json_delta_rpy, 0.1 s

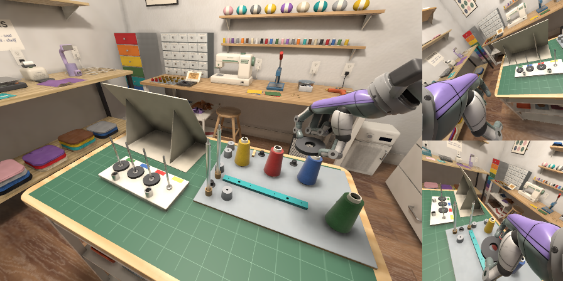R 453 -279 228, -2 25 -97, 100 8 0, 32, tips 16 15 110, 15 79 110, 6 45 63, -10 43 55. L 401 418 317, 0 0 -100, -100 0 0, 40, tips 15 -9 116, 15 -84 116, 7 -43 74, -10 -40 66. Base. Camera 204 -17 433, 83 -16 -54, -19 -98 0

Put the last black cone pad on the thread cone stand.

{"right": {"position": {"x": -1.3, "y": 4.0, "z": 0.1}, "rotation": {"roll": -0.1, "pitch": -0.1, "yaw": 0.7}, "grip": 0.18}}
